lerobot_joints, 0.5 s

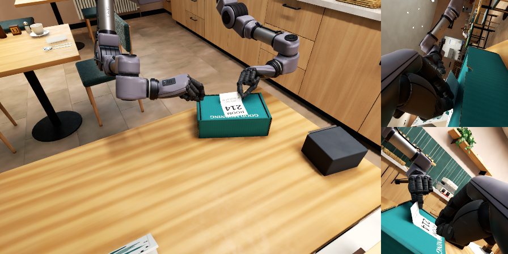R joints 25 19 87 89 -73 -63, 594 -176 138, 28 61 -74, 31 68 67, 0, tips 14 45 124, 21 55 126, 5 57 124, -12 41 61, -27 38 55. L joints 51 -2 38 80 -92 -129, 628 -1 98, 32 -74 -59, 54 66 -53, 0, tips 15 -43 124, 21 -54 125, 5 -50 125, -12 -41 60, -27 -39 54. Torso joints 438. Base. Camera 1125 -532 567, -65 39 -66, 55 83 -4
{"right_j1.pos": 24.6, "right_j2.pos": 19.1, "right_j3.pos": 87.4, "right_j4.pos": 89.0, "right_j5.pos": -73.2, "right_j6.pos": -62.6, "right_grip.pos": 0, "right_thumb_x.pos": 14.4, "right_thumb_y.pos": 44.9, "right_thumb_z.pos": 123.5, "right_index_x.pos": 21.1, "right_index_y.pos": 54.6, "right_index_z.pos": 125.9, "right_middle_x.pos": 5.0, "right_middle_y.pos": 57.2, "right_middle_z.pos": 124.3, "right_ring_x.pos": -11.5, "right_ring_y.pos": 41.1, "right_ring_z.pos": 60.7, "right_little_x.pos": -27.3, "right_little_y.pos": 38.3, "right_little_z.pos": 54.9, "left_j1.pos": 50.7, "left_j2.pos": -2.2, "left_j3.pos": 38.2, "left_j4.pos": 79.6, "left_j5.pos": -91.9, "left_j6.pos": -129.5, "left_grip.pos": 0, "left_thumb_x.pos": 14.9, "left_thumb_y.pos": -43.0, "left_thumb_z.pos": 123.7, "left_index_x.pos": 21.0, "left_index_y.pos": -53.5, "left_index_z.pos": 125.0, "left_middle_x.pos": 5.0, "left_middle_y.pos": -49.9, "left_middle_z.pos": 125.1, "left_ring_x.pos": -11.6, "left_ring_y.pos": -41.4, "left_ring_z.pos": 60.0, "left_little_x.pos": -27.4, "left_little_y.pos": -38.8, "left_little_z.pos": 54.3, "t1.pos": 437.6, "forward.pos": 0.0, "left.pos": 0.0, "turn_left.pos": 0.0}

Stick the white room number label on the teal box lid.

{"right_j1.pos": 27.6, "right_j2.pos": 13.8, "right_j3.pos": 83.4, "right_j4.pos": 83.5, "right_j5.pos": -72.8, "right_j6.pos": -63.7, "right_grip.pos": 0, "right_thumb_x.pos": 15.4, "right_thumb_y.pos": 47.6, "right_thumb_z.pos": 122.6, "right_index_x.pos": 21.1, "right_index_y.pos": 52.8, "right_index_z.pos": 124.3, "right_middle_x.pos": 5.0, "right_middle_y.pos": 57.2, "right_middle_z.pos": 125.0, "right_ring_x.pos": -11.6, "right_ring_y.pos": 41.0, "right_ring_z.pos": 59.9, "right_little_x.pos": -27.5, "right_little_y.pos": 38.2, "right_little_z.pos": 54.9, "left_j1.pos": 50.6, "left_j2.pos": -2.2, "left_j3.pos": 38.4, "left_j4.pos": 79.6, "left_j5.pos": -91.9, "left_j6.pos": -129.4, "left_grip.pos": 0, "left_thumb_x.pos": 14.9, "left_thumb_y.pos": -46.1, "left_thumb_z.pos": 122.6, "left_index_x.pos": 21.0, "left_index_y.pos": -50.9, "left_index_z.pos": 124.1, "left_middle_x.pos": 5.0, "left_middle_y.pos": -48.4, "left_middle_z.pos": 124.7, "left_ring_x.pos": -11.5, "left_ring_y.pos": -41.6, "left_ring_z.pos": 59.5, "left_little_x.pos": -27.1, "left_little_y.pos": -38.6, "left_little_z.pos": 53.6, "t1.pos": 437.6, "forward.pos": 0.1, "left.pos": 0.2, "turn_left.pos": 0.0}
